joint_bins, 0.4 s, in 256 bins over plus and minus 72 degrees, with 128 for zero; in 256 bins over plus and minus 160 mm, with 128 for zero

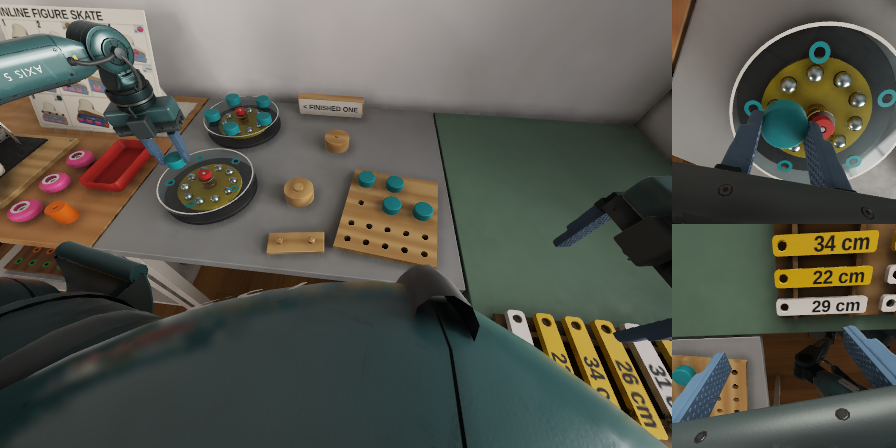R joints 86 68 -69 137 -78 102 139, 303 -238 184, 0 1 -100, -93 -36 -1, 106. L joints 108 80 -114 92 -87 85 -141, 415 494 101, -1 -1 -100, 47 -88 0, 39. Torso joints 348. Base. Head 17 54. Camera 99 22 466, 56 17 -81, 30 -96 0

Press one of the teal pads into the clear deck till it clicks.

128 128 128 128 128 128 128 247 124 131 128 121 127 124 119 3 128 128 128 128 128 128
